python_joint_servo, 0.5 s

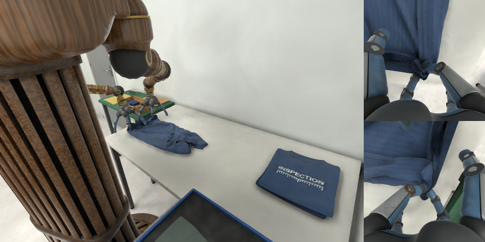R joints -8 75 -107 38 96 -70 14, 769 120 45, -7 0 -100, 83 55 -6, 0, tips 0 0 176, 116 0 177, 2 20 176, -116 0 177. L joints 57 70 -112 105 74 -71 83, 573 217 44, -9 -17 -98, -85 -50 16, 1, tips 0 4 178, 116 0 177, -1 -16 179, -116 0 176. Torso joints 440. Base. Camera -422 -579 694, 83 31 -47, 31 -95 -8
right.servo_j([-0.148, 1.303, -1.868, 0.667, 1.683, -1.223, 0.238])
right.gripper.move(0.000)
right.move_thumb(0.000, 0.000, 0.176)
right.move_index(0.116, 0.000, 0.177)
right.move_middle(0.002, 0.020, 0.176)
right.move_ring(-0.116, 0.000, 0.177)
left.servo_j([0.994, 1.213, -1.958, 1.830, 1.288, -1.231, 1.450])
left.gripper.move(0.001)
left.move_thumb(0.000, 0.004, 0.178)
left.move_index(0.116, 0.000, 0.177)
left.move_middle(-0.001, -0.016, 0.179)
left.move_ring(-0.116, 0.000, 0.176)
torso.move(0.440)
base.move(0.000, 0.000, 0.000)

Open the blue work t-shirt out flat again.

right.servo_j([-0.125, 1.312, -1.918, 0.720, 1.698, -1.158, 0.269])
right.gripper.move(0.028)
right.move_thumb(0.000, -0.025, 0.179)
right.move_index(0.145, 0.000, 0.157)
right.move_middle(0.000, 0.022, 0.179)
right.move_ring(-0.145, 0.000, 0.158)
left.servo_j([0.974, 1.226, -1.987, 1.853, 1.211, -1.223, 1.520])
left.gripper.move(0.027)
left.move_thumb(0.000, 0.024, 0.178)
left.move_index(0.145, 0.000, 0.158)
left.move_middle(0.000, -0.022, 0.179)
left.move_ring(-0.146, 0.000, 0.158)
torso.move(0.442)
